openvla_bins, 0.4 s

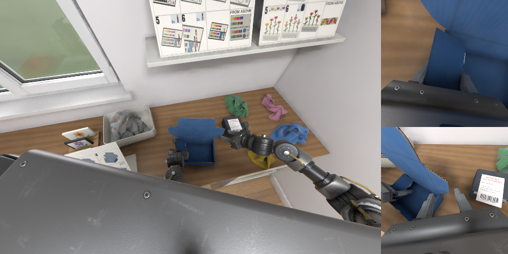R 204 45 719, -49 -16 86, 77 -54 34, 48. L -65 150 824, 3 -6 100, 100 3 -3, 62. Base. Head 12 58. Camera 807, 0 -53 -85

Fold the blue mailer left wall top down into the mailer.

101 125 159 128 137 140 112 137 128 123 128 128 128 124 128 128 128 128 128
